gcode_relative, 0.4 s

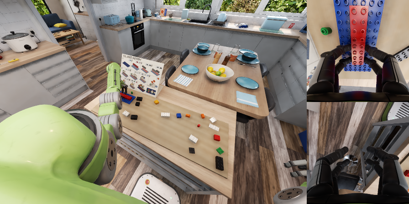R 476 -522 108, 0 0 -100, -38 93 0, 43, tips 18 -30 147, 18 29 147, -18 29 147, -18 -30 147. L 551 587 37, 1 0 -100, -100 -1 -1, 26, tips 19 21 146, 18 -21 146, -18 -21 146, -18 21 146. Base. Camera 101 35 673, 59 31 -75, 46 -89 0

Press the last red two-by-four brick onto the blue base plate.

T1 G91 G1 X0.0 Y0.7 Z0.4
T2 G91 G1 X0.3 Y0.8 Z4.1 A0.0 B0.0 C0.0 S38.5
T2 M100 (thumb) 0.0 10.8 1.5
T2 M100 (index) 0.0 -15.0 1.5
T2 M100 (middle) 0.0 -13.8 1.7
T2 M100 (ring) 0.0 14.1 1.5
